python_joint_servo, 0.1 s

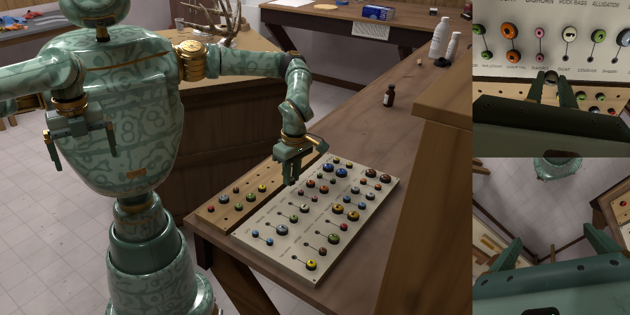R joints 115 38 -85 127 -105 116 -128, 325 -127 236, 0 0 -100, 0 100 0, 110. L joints 78 72 -78 109 -130 106 16, 419 377 62, -1 -1 -100, 22 -98 0, 25. Torso joints 379. Base. Camera 1139 -138 699, -76 36 -54, 45 89 -3
right.servo_j([2.012, 0.671, -1.484, 2.216, -1.837, 2.018, -2.240])
right.gripper.move(0.110)
left.servo_j([1.354, 1.252, -1.362, 1.907, -2.264, 1.846, 0.288])
left.gripper.move(0.025)
torso.move(0.379)
base.move(0.000, 0.000, 0.000)

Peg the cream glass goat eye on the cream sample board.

left.servo_j([1.368, 1.158, -1.391, 1.819, -2.273, 1.830, 0.441])
left.gripper.move(0.000)
